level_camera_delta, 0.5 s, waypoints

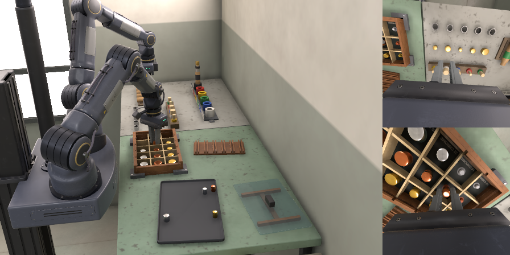R -172 797 1566, 0 100 0, -80 0 61, 18. L -210 655 1820, 0 100 0, -13 0 99, 14. Base. Camera 840, -1 43 90, 100 3 0

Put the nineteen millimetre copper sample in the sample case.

R500509500500500500515 L500500500500500500500 B500500500
